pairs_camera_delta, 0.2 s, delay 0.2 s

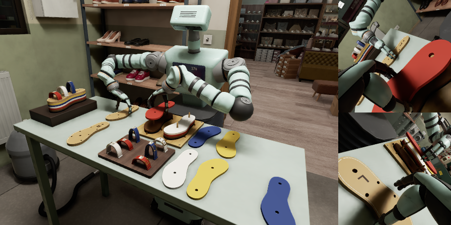R -247 -16 1139, -4 93 36, 88 21 -43, 80, tips 13 -7 104, 17 86 105, 3 86 105. L -49 -20 999, -6 93 36, 87 23 -44, 64, tips 13 -1 104, 18 -76 105, 3 -79 105. Base. Camera 473, 3 -92 -40

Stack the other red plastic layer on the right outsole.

R: position x=+0 y=+0 z=+0 rotation rx=+0.0 ry=+0.0 rz=+0.1 thumb thumb_x=+0 thumb_y=+0 thumb_z=+0 index index_x=+0 index_y=+0 index_z=+0 middle middle_x=+0 middle_y=+0 middle_z=+0 | L: position x=-6 y=+4 z=+5 rotation rx=+0.0 ry=-0.2 rz=+0.4 grip=-14 thumb thumb_x=+0 thumb_y=-14 thumb_z=+1 index index_x=+0 index_y=+8 index_z=+0 middle middle_x=+0 middle_y=+5 middle_z=+0 | base forward=+0 left=+0 turn_left=+0.0
